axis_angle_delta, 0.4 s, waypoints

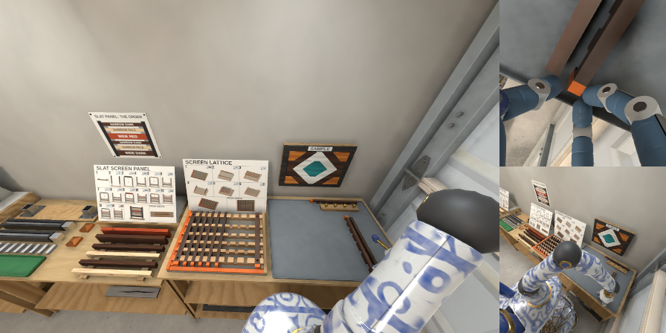R 316 -359 32, 0 0 -100, 0 -100 0, 14, tips 0 -29 147, 8 4 147, -7 4 147. Base. Camera 27 154 748, 80 3 -60, 4 -100 0

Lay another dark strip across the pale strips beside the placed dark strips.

position: 2.0 0.0 -0.1; gripper: 1.3; index: 0.0 0.0 -0.1; middle: 0.1 0.0 -0.1
base: 0.0 0.0 0.0
